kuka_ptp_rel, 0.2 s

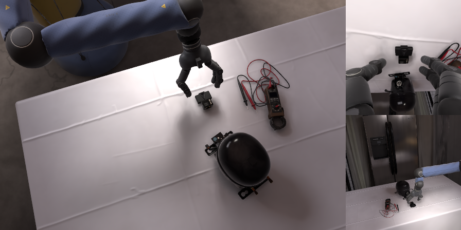R joints 78 39 -81 87 -85 -38 87, 944 -322 839, 41 -26 -88, 65 75 8, 87, tips 0 -56 177, 15 54 178, -15 54 178. Torso joints 656. Camera 1042 -761 1827, -14 28 -95, 89 45 0

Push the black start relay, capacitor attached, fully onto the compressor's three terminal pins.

PTP_REL {A1 0.36, A2 -0.01, A3 -1.00, A4 -0.49, A5 1.07, A6 0.37, A7 -0.52}
GRIP(84.5)
SET_thumb({thumb_x 0.0, thumb_y 2.4, thumb_z 0.0})
SET_index({index_x 0.0, index_y -2.7, index_z 0.0})
SET_middle({middle_x 0.0, middle_y -2.6, middle_z 0.0})
